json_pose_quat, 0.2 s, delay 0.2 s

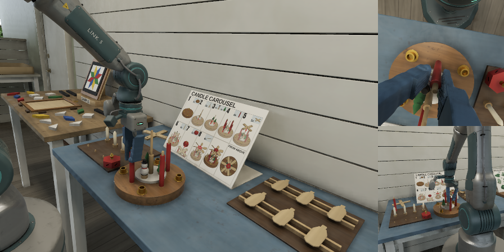R 360 -124 118, 0 0 -100, 39 92 0, 18. Base. Camera -133 -573 442, 84 44 -31, 48 -87 7
{"arm": {"position": [0.360, -0.124, 0.118], "rotation": [0.002, 0.199, 0.980, 0.001], "gripper": 0.018}, "base": [0.000, 0.000, 0.000]}

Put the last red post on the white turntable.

{"arm": {"position": [0.360, -0.122, 0.130], "rotation": [0.002, 0.199, 0.980, 0.002], "gripper": 0.030}}
